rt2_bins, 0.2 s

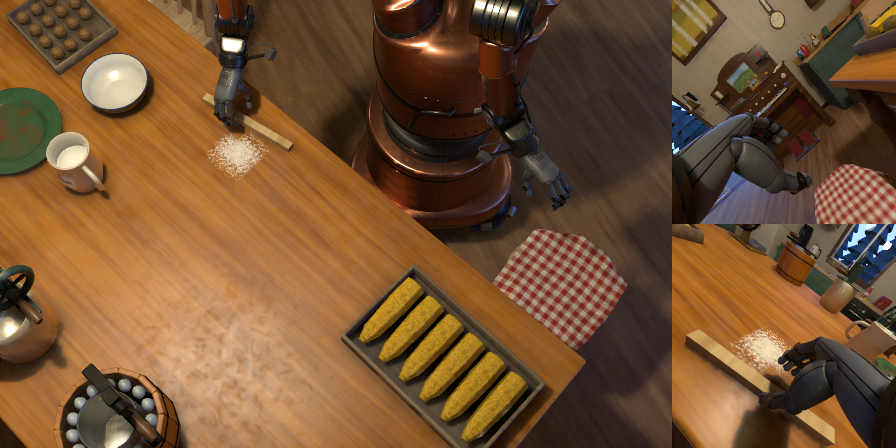R 186 -503 845, 22 24 -95, 82 -58 5, 44, tips 12 11 104, 18 68 106, 4 68 106, -11 69 102. L 436 150 863, 38 16 -91, -65 -66 -38, 57, tips 12 -5 104, 18 -74 105, 3 -74 105, -11 -74 102. Camera 1134 -296 2418, -39 0 -92, 3 100 -1

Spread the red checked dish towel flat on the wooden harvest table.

0 137 129 157 135 125 125 115 128 128 128 128 128 128 128 128 128 128 128 128 126 127 103 132 130 132 72 128 128 128 128 128 128 128 128 128 128 128 128
